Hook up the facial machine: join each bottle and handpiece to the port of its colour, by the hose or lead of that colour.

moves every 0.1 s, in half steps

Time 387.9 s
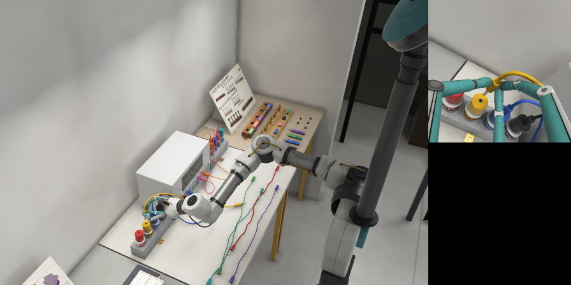C538 R426817543423551538545501589006t500480698i503502699m496501699e550754569

hold
hold
hold
R496500495505500491500
R493502492508500481500e479470468
R493508492508500481500e478464465
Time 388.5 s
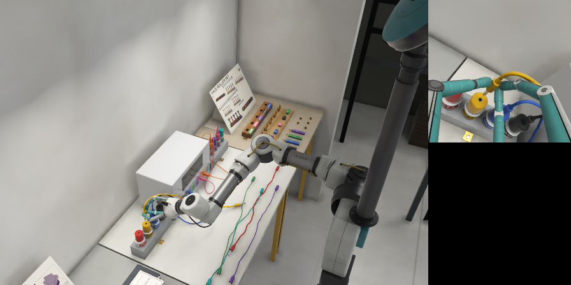C538 R425818543425554539545497589006t500480698i503502699m496501699e549753568

R497516494e483472473
R499522497503500495500e491490484
R501524498
R501524498
R502524496
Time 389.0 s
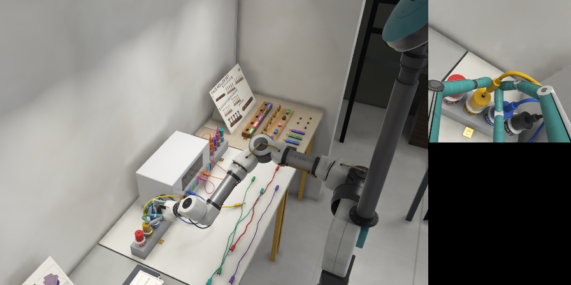C538 R425823542427556540544494589006t500480698i503502699m496501699e547750564

R502524496
R502526496500504500500
R500528496500516500500
R499528493500526500500
R501530494500512500500t500521493i469482482m531483482
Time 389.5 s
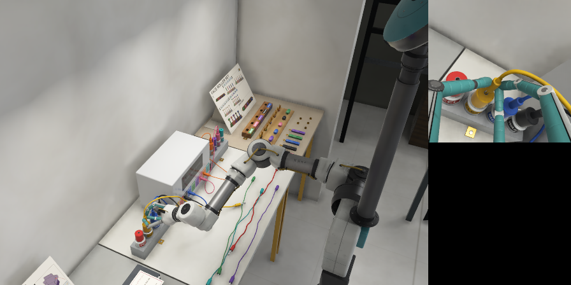C538 R425827542430556545551495586006t500480697i503502699m496501699e545754560

R504532502501488498500t500524492i465480480m534481480
R503524511501466498500t500527490i462479476m538479476
R507524513501458498500t500528489i460477474m539478475
R505526507499480497500
R503528499499508497500
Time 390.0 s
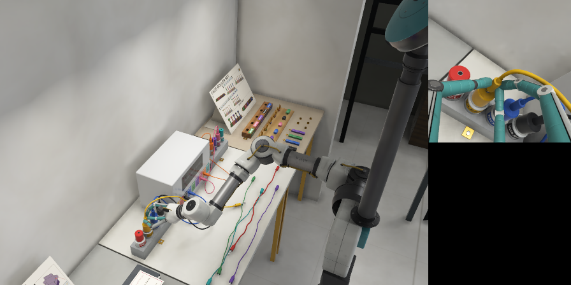C538 R425829543424555534538495593005t500480697i504502699m498501699e549754567

R500530491500534496500t500528490
R499530488500540496500
R501530494500520496500
R503530504500490496500
R505528512500466496500
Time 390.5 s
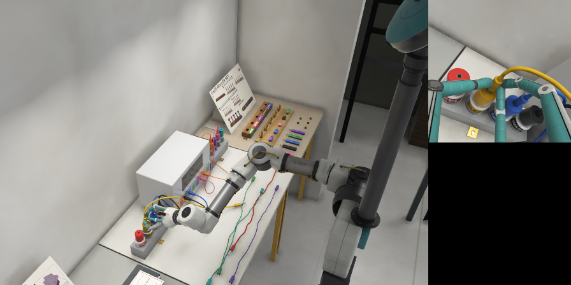C538 R425830542428555543548495587006t500481696i507502700m501502698e545757560

R506526514500460496500
R504526509500482496500
R502522501502508496500
R501508494502518496500
R499498493
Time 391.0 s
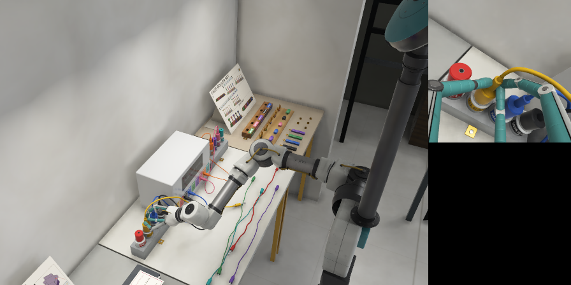C538 R425832542426555538543495590005t500481696i507501700m500501698e547756564

hold
hold
hold
hold
R504498497504500502500
R506500497504502505500
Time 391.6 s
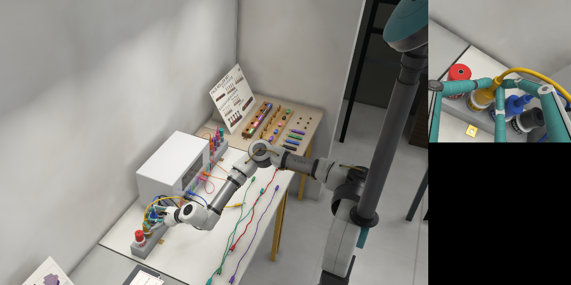C538 R425831542427556540544494590005t500481696i506502700m500501698e547756563

R506504494504516505500
R504510493503528504500
R502512492502528501500
R503512495501516498500
R503514504501494498500
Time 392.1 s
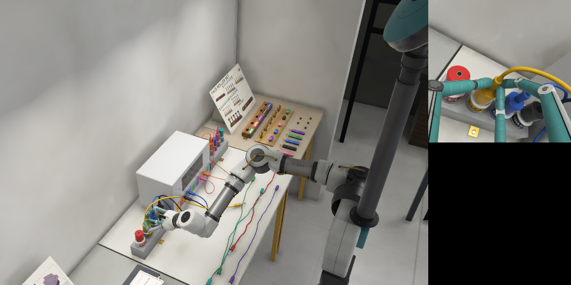C538 R426832542431553549555494583005t500481696i507502700m500501698e544759557

R505516512501474498500
R506516514501458498500
R506518514499456497500
R504518509499480497500
R503518499499510497500
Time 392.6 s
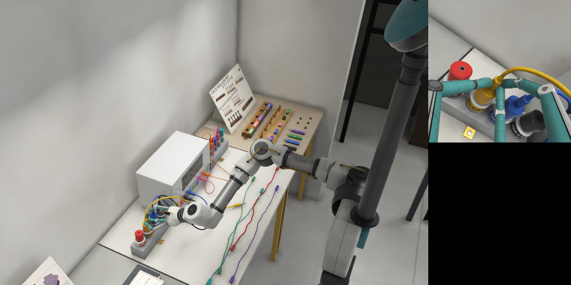C538 R425832543422553534537494593005t500481696i507501700m500501698e549757567

R502516492502534496500
R501516489502540496500
R503516495502520496500
R505514503502494496500
R505506507500484496500
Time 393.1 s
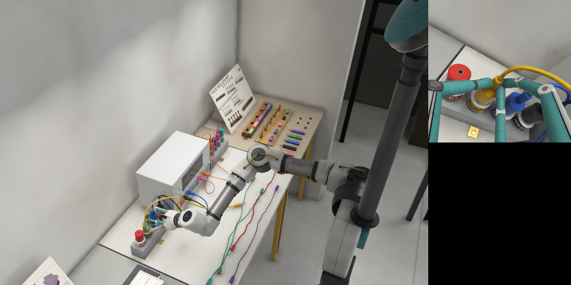C538 R425833542428553545550494586006t500481696i507502700m501501698e545759560

R504500505499486497500
R504500502
R503500499
hold
hold
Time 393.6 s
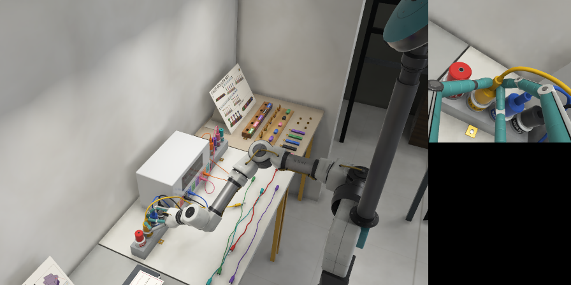C538 R426832542426554540544495589006t500481696i507502700m501501698e547757564

Rt500497499i487495494m504496497
Rt500488500i499502499m494502501
Rt500488500
Rt500487500m497503501
Rt500496502
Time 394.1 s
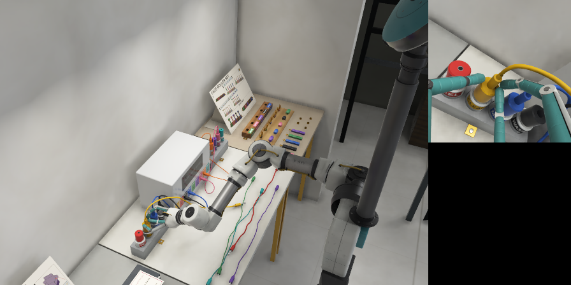C538 R426833543426554540544494589020t500465696i506503700m494503699e547757564

hold
Rt500502502
Rt500501501
hold
Rt500500501
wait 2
R523490487
R546480473
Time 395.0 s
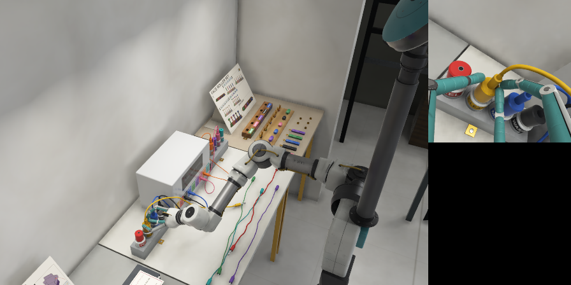C538 R426833542426554540544494589019t500467700i506504700m494503699e547757564

R574470460495504502500
R589466453486512504500
R587466452466532509500
R577470458445552514500
R565474464427566517500
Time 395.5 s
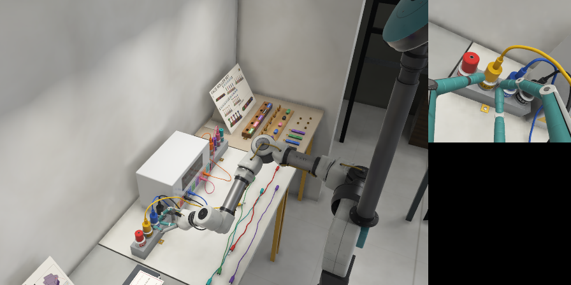C538 R442827535429557541556509583019t500467700i506504700m494503699e550755569

R559478475420574518500
R558480486421578521500
R560478494425582521500
R563478505430586521500
R568478514430588519500
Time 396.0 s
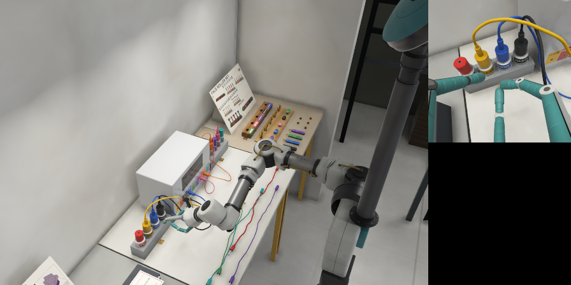C538 R454824532442571541582551528019t500467700i506504700m494503699e554764573

R572478523433592519500
R574478531438594519500
R572478534442596519500
R568478534445598518500e524520522
R566480533449600518500e522480530
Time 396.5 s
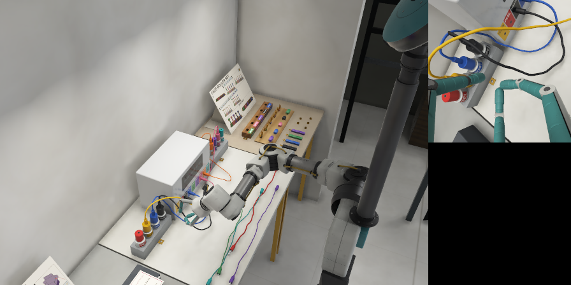C538 R469821538458582539568557453019t500467700i506504700m494503699e560773578

R565480535452602517500e522438539
R563480534457604517500e521408541
R562482536460608515500e521406536
R559486539461610513500e527418535
R557490542464610512500e530446532
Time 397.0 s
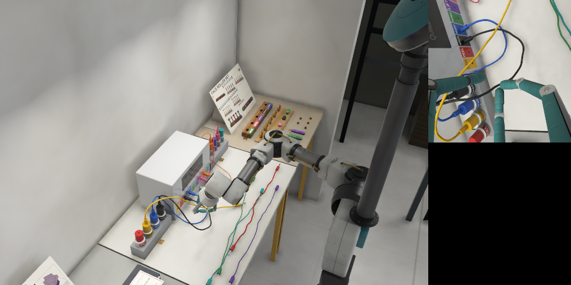C538 R483818545475590537510540409019t500467700i506504700m494503699e564758585

R552496546470610513500e533454531
R549500549475612512500e526468523
R544506553481614510500e524460520
R539508555484614509500e527478521
R537514558488614509500e525496520
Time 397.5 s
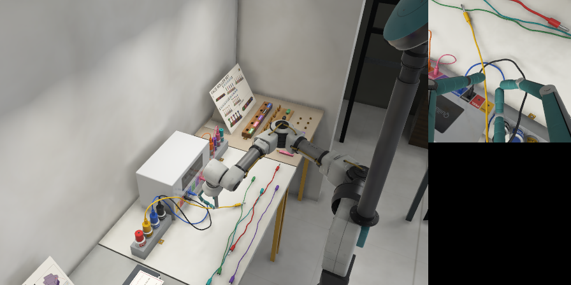C538 R493819556494595532439522424019t500467700i506504700m494503699e569750590

R533518561491614509500e521494516
R531520564496614507500e516486513
R528522565500614504500e513486509
R528526565504614505500
R527524567507614504500e511504508
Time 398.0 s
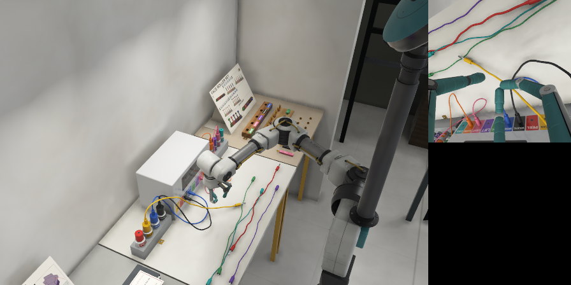C538 R501824568513596526402516488019t500467700i506504700m494503699e573749592

R528526565512614502500
R528526565517614498500
R528526565520614497500e493496496
R527526567522612496500e491498495
R527526564530610496500e489480492
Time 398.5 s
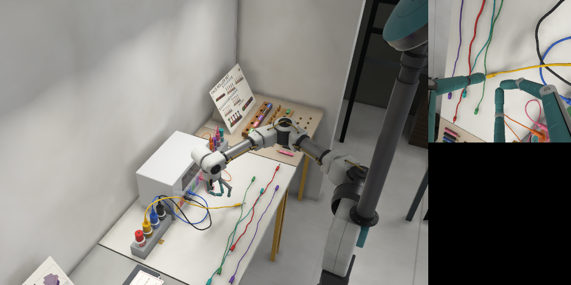C538 R507830581531593518423514562019t500467700i506504700m494503699e573749593

R528528563535608494500e477490483
R526532557539608491500e473500479
R525542554539604491500e476518480
R530560555532584492500
R536580556522558494500
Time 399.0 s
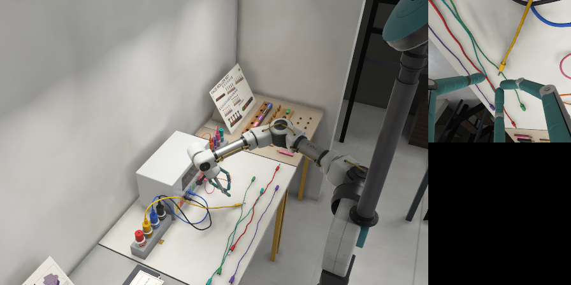C538 R513837593547588511483496599019t500467700i506504700m494503699e569750589

R538594548513532498500
R536596538
R530586525
R524570515
R514546508
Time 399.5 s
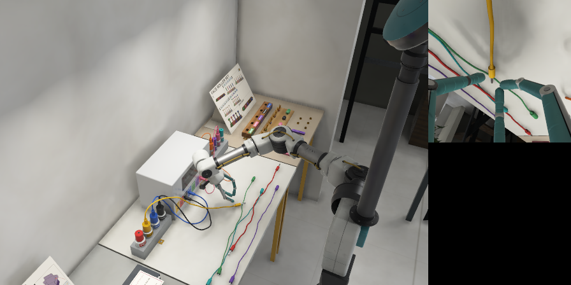C538 R520855601550586509497491600019t500467700i506504700m494503699e571760591

hold
hold
hold
hold
R501496494500492500500
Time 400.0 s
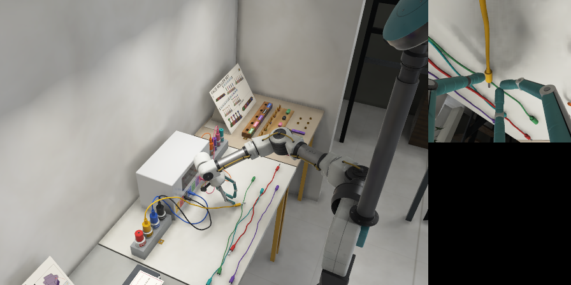C538 R521858602549586509497491600019t500467700i506504700m494503699e571762591

R501496489500484500500e494492499
R501496485500474500500
R502496480500468500500
R502498479500462500500
R503498477500460500500
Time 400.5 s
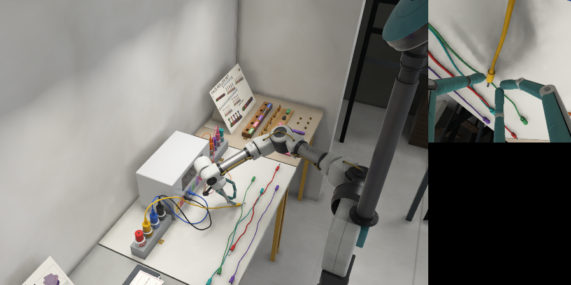C538 R521858599547586518478491597019t500467700i506504700m494503699e572760591

R502498479500462500500
R502498479500466500500
R502496483500472500500
R502498488500478500500
R503498490
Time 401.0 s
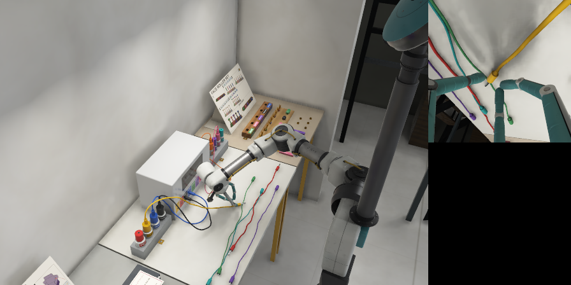C538 R520858597542586528458491590019t500467700i506504700m494503699e573758593

hold
hold
hold
R507508504500504500500
R514522508500508500500
R520534513500510500500
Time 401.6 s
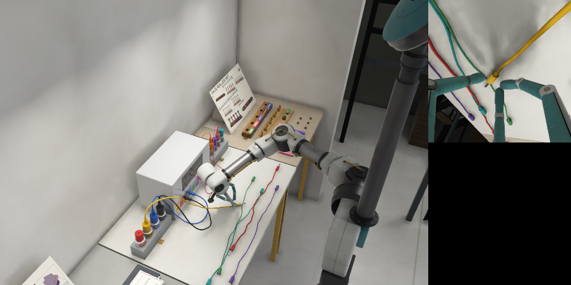C538 R521859597542586528458491591019t500467700i506504700m494503699e574759593

R522540514500512500500
R518536509
R512530504
R504520500e496506495
Re491502495
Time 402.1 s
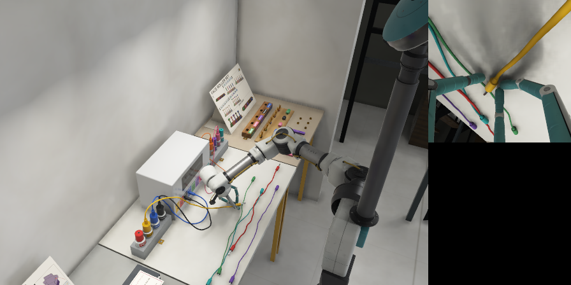C538 R524866599544586525463492593019t500467699i506504700m494503699e575763593

R501506498502500501500
hold
Rt500499501
Rt500498501
Rt500502500i498499500m502499500
Rt500505500i496498500m504498500
hold
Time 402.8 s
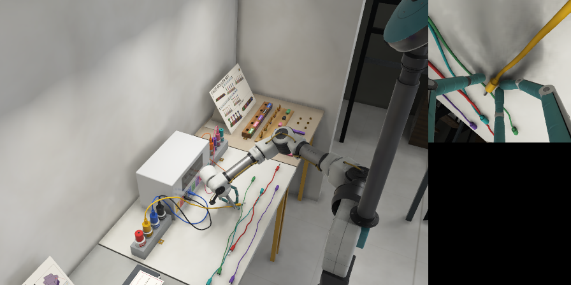C538 R524866599544586525463492593017t500468699i505503700m495503700e574762593

hold
Rt500504500
Rt500504500
hold
Rt500504500
Rt500504500
Rt500504500
Rt500501500
Rt500512497i483490492m518491492
R500502500t500525492i469482482m532483482
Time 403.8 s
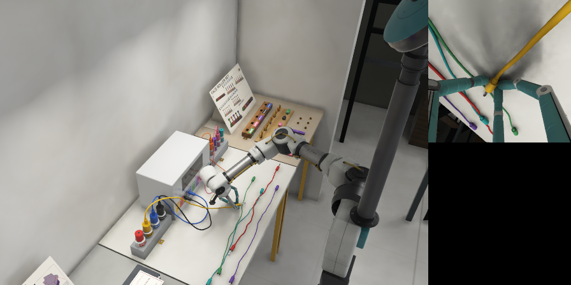C538 R524866599544586525463492593009t500476698i503499699m495499700e574762593

Rt500531489i459478474m541479474
R501498498
Rm541479474
Rt500524492i464482478m538481477
Rt500517496i471486485m531486484
Ri471486484
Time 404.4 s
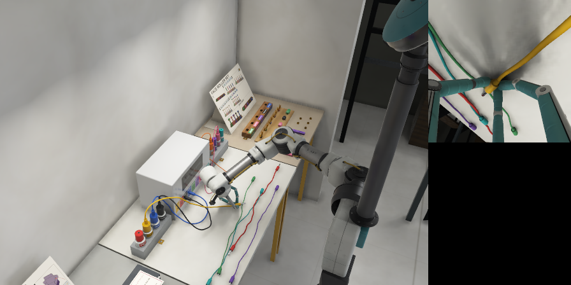C538 R524867600543586526463491593007t500478697i502499699m496499699e575762593

Rt500517495
hold
hold
R502490496
R502482496500498500500
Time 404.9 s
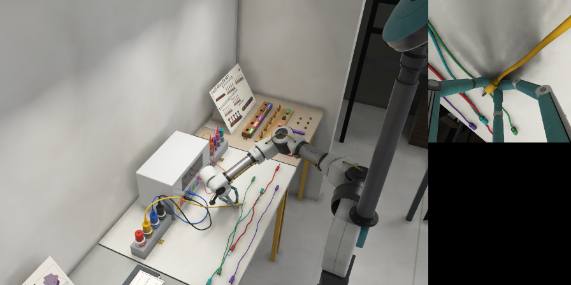C538 R524866599543586526463491593007t500478697i503499699m496499699e575762593

R502468496501492498500
R503456495501482498500
R503442495501470498500
R503428495501462498500
R504418493501456498500
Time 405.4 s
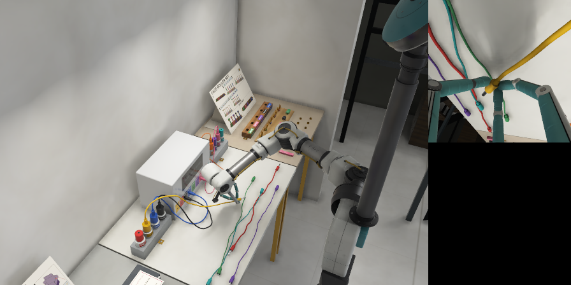C538 R524857600539586533448491585007t500478697i503499699m496499699e577757595

R504410493501452498500
R504408493500450496500
R505408491500448496500
R503412490500448496500e534446516
R498418487502448496500e528444511
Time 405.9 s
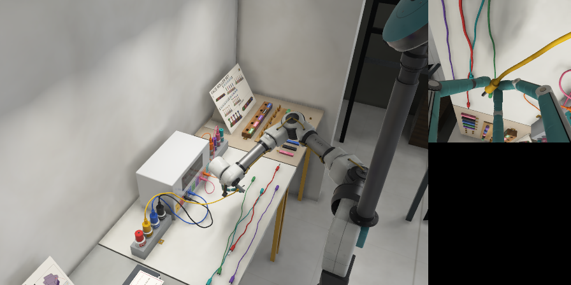C538 R524839599527585545422492562007t500478697i503499699m496499699e584747599

R492426482502448496500
R484438475502448496500
R476450469499448497500
R468462462499450497500
R458472455501450498500
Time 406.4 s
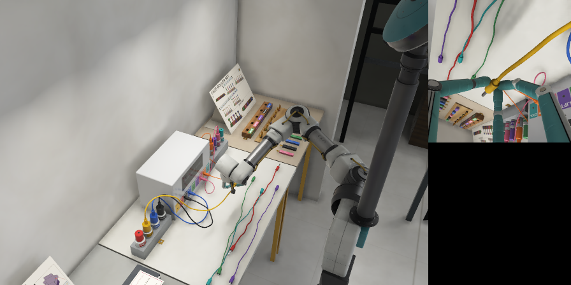C538 R519829595511585552405494531007t500478697i503499699m496499699e587739600

R452484449502448496500
R444494445502448496500
R441500441501448498500e474498486
R437504439501448498500e469494481
R437504439501448498500e471494482
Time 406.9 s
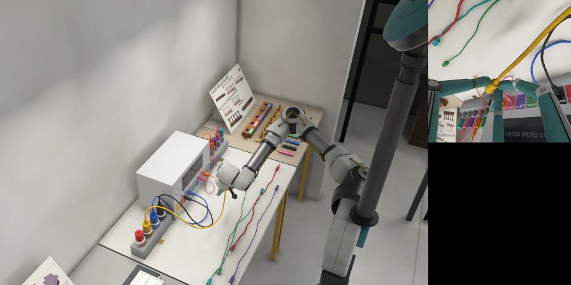C538 R506828585494584554400495496007t500478697i503499699m496499699e582738597

R437506439499448497500
R437504439499448497500
R437506441499448497500
R437508441500446500500
R438510446500446500500
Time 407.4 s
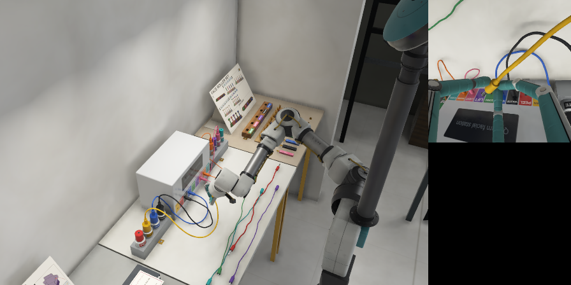C538 R492830573477585548408497462007t500478697i503499699m496499699e576738593

R442516453501448498500
R444522461501448498500e491508495
R446530469501448498500
R451540478501448498500
R455548487501448498500
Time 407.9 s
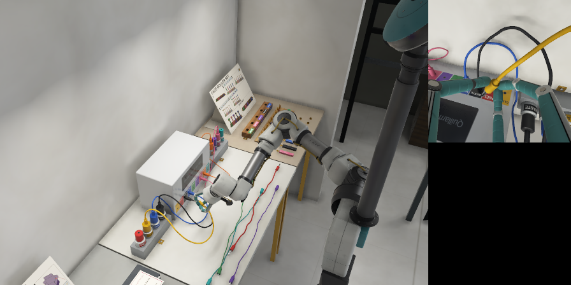C538 R480836566463585538427499432007t500478697i503499699m496499699e573740592

R458556498501448498500
R462562507499448497500
R466562513498452499500
R472558514500458500500
R477550513500466500500
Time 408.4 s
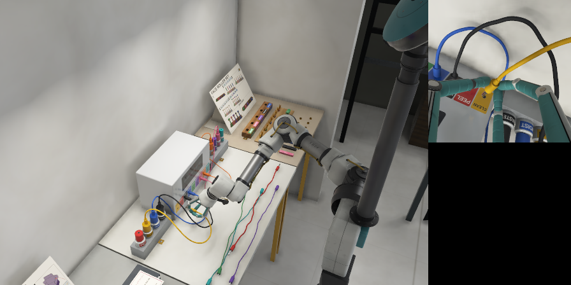C538 R472848567454586524453500412007t500478697i503499699m496499699e575747594

R484538509500472500500e506516506
R490522506
hold
R498502499
hold
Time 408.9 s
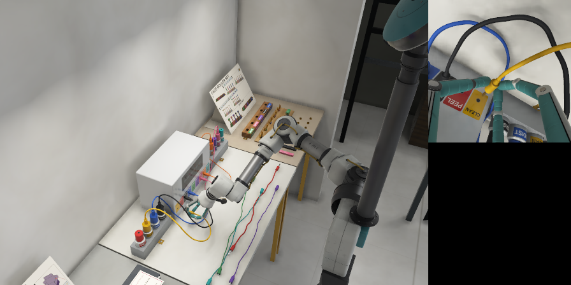C538 R470852568452586520462500408007t500478697i503499699m496499699e576749595

hold
hold
R490496501501498498500
R481496506
R475496509
R475496509
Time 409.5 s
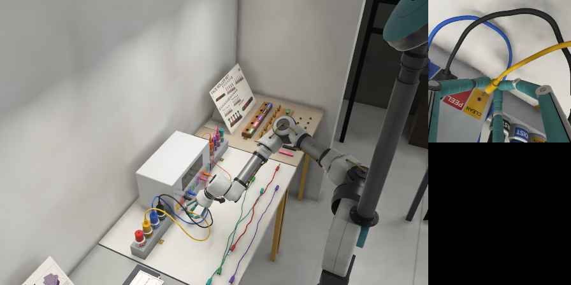C538 R468852569453586519462500407007t500478697i503499699m496499699e575749594

R477496508500498500500
R477496508
R476498510
R476498510497500501500
R477496513488500505500
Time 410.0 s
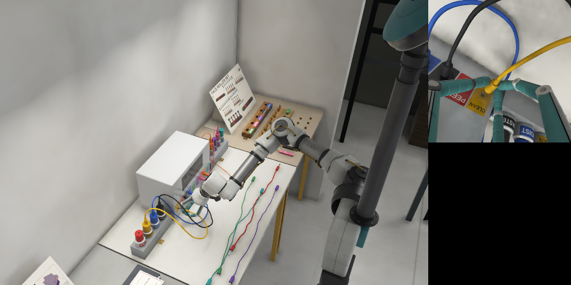C538 R463852571453586519463500407007t500478697i503499699m496499699e572749592

R479496514481500510500
R481496510491500504500
R479496505511500497500t500519494i469484482m532484482
R473496499527500487500t500522493i465482479m535482479
R471498498533500486500t500525491i461480476m538480476e445504454
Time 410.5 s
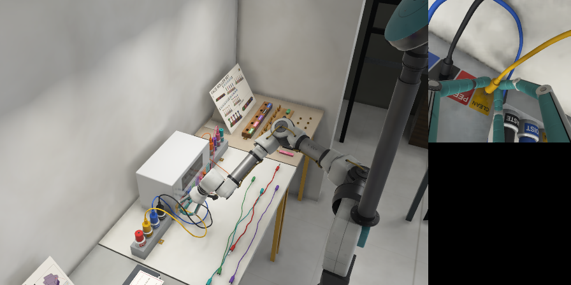C538 R460853573453586517463498407007t500478697i503499699m497500699e571750591

R478496499517500493500t500527490i460479474m540479474e473518479
R484492505494500506500e512526511
R484492512476498514500t500527491e538524532
R483490514470498518500
R481490510485498510500
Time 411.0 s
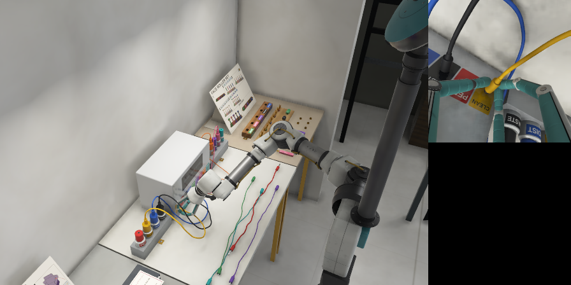C538 R459853573452586516462496407006t500478696i504499699m498500699e571753591

R482492504507498499500
R486494497516498495500m538479475
R491494495
R494494499
Ri458480474
